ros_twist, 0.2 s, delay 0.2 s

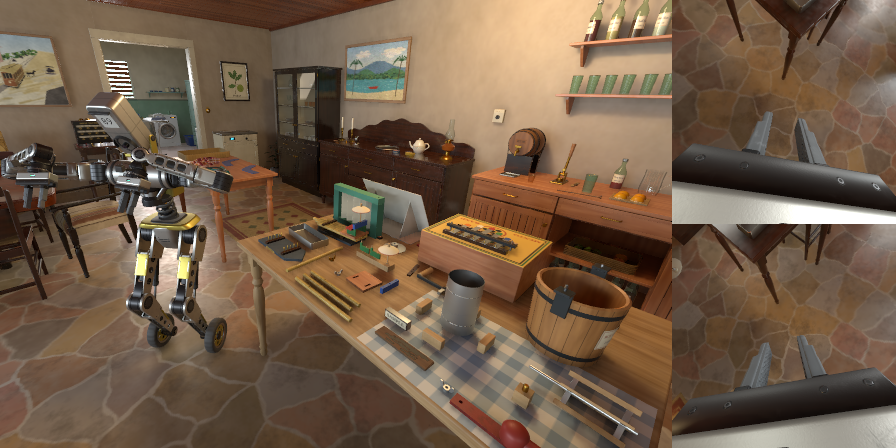R 423 -183 320, 53 12 -84, 21 -98 0, 37. L 425 185 321, 53 -12 -84, -21 -98 0, 33. Base. Camera 1403 1047 729, -92 -8 -39, -10 99 2

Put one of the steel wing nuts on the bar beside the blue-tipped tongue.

right_twist: {linear: {x: 0.000, y: 0.000, z: 0.000}, angular: {x: 0.00, y: 0.00, z: 0.00}}
right_gripper: {position: 0.037}
left_twist: {linear: {x: 0.000, y: 0.000, z: 0.000}, angular: {x: 0.00, y: 0.00, z: 0.00}}
left_gripper: {position: 0.033}
cmd_vel: {linear: {x: 0.316, y: 0.015}, angular: {z: 0.41}}
